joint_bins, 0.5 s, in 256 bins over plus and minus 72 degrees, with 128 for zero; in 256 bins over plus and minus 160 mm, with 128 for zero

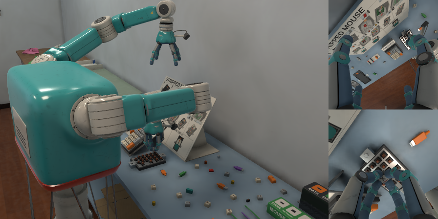R joints 90 18 -91 93 -93 72 98, 377 16 69, 0 -1 -100, -100 9 0, 12, tips 0 -11 123, 13 0 123, 0 14 123, -13 0 123. L joints 111 39 -72 65 -71 107 -37, 513 127 406, 0 0 -100, 0 -100 0, 126, tips 0 73 123, 73 0 123, 0 -73 123, -73 0 123. Torso joints 436. Base. Camera -262 -961 702, 54 76 -37, 82 -57 1

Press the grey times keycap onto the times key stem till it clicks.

123 126 124 124 124 124 127 0 128 128 128 128 128 128 128 128 128 128 128 128 128 128 128 128 128 128 128 255 128 128 128 128 128 128 128 128 128 128 128 128 128 128 128 128
